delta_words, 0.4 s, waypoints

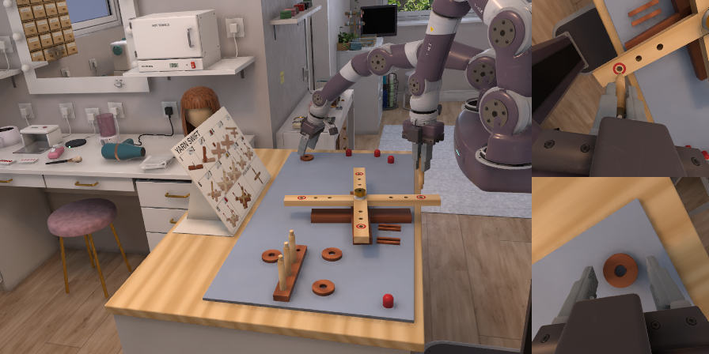R 99 653 1751, -30 93 22, 58 -1 81, 66. L 374 529 1223, 0 100 0, -65 0 76, 14. Base. Camera 703, -3 40 92, 100 8 0

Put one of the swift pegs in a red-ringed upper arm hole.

R right 0 tipaway 0 L right 0 ccw 4 close 14 B500500500
